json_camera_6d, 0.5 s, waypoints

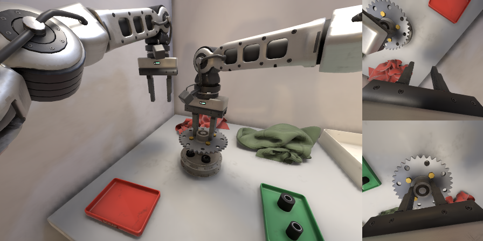R 69 42 417, 0 91 42, -86 -22 46, 40. L -67 -76 442, 0 91 42, -100 -2 4, 43. Base. Camera 335, 0 -91 -42
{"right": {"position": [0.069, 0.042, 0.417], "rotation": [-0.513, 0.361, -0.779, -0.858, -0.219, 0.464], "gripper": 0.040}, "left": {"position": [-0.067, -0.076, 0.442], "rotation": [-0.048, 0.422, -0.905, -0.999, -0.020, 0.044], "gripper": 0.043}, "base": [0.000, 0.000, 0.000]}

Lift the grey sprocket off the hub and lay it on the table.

{"right": {"position": [0.050, 0.100, 0.288], "rotation": [-0.513, 0.361, -0.779, -0.858, -0.219, 0.464], "gripper": 0.030}, "left": {"position": [-0.067, -0.076, 0.441], "rotation": [-0.048, 0.422, -0.905, -0.999, -0.020, 0.044], "gripper": 0.043}, "base": [0.000, 0.000, 0.000]}
